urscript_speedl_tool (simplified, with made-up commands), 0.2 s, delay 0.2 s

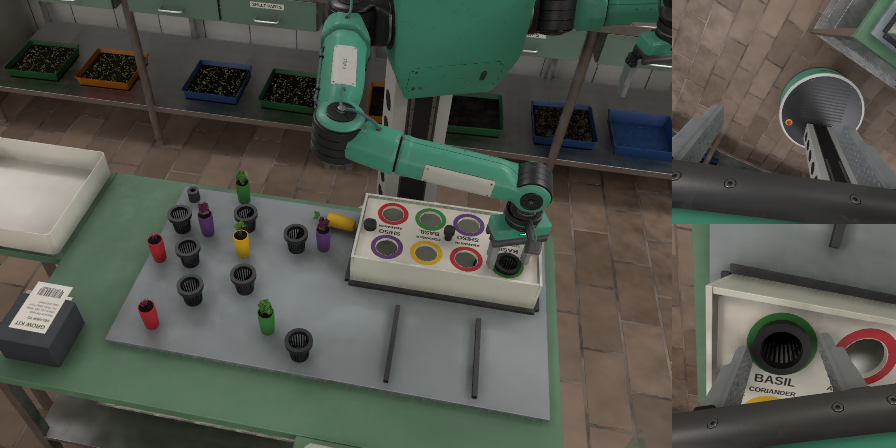R 362 1002 847, -1 100 1, -99 -1 -17, 63. L 666 772 1131, 0 100 0, -99 0 -17, 110. Base. Camera 1110, 1 73 69, 100 -1 0

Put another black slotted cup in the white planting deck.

right: speedl(in_tool([0.040, 0.204, -0.040, 0.00, 0.00, 0.00]), a=5)
right: rq_move(108)
left: speedl(in_tool([-0.001, 0.002, -0.001, 0.00, 0.00, 0.00]), a=5)
left: rq_move(0)
set_base([0.000, 0.000, 0.00])
